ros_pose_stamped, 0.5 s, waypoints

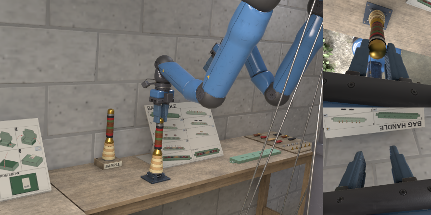R 557 -219 461, 59 0 -81, 0 100 0, 43. L 552 86 259, 0 0 -100, -1 -100 0, 29. Base. Camera -514 1198 622, 68 -71 -20, -71 -70 8
right_pose: {position: {x: 0.5571, y: -0.2187, z: 0.4612}, orientation: {x: 0.001, y: 0.951, z: 0.002, w: 0.310}}
right_gripper: {position: 0.0430}
left_pose: {position: {x: 0.5519, y: 0.0859, z: 0.2586}, orientation: {x: 1.000, y: -0.006, z: 0.000, w: 0.001}}
left_gripper: {position: 0.0293}
base: {forward: 0.0000, left: 0.0000, turn_left: 0.000}

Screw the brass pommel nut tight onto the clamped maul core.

right_pose: {position: {x: 0.5573, y: -0.2188, z: 0.4610}, orientation: {x: 0.001, y: 0.951, z: 0.002, w: 0.309}}
left_pose: {position: {x: 0.5529, y: 0.0855, z: 0.2593}, orientation: {x: 1.000, y: -0.005, z: 0.001, w: 0.001}}
left_gripper: {position: 0.0413}
base: {forward: 0.0001, left: 0.0001, turn_left: 0.000}
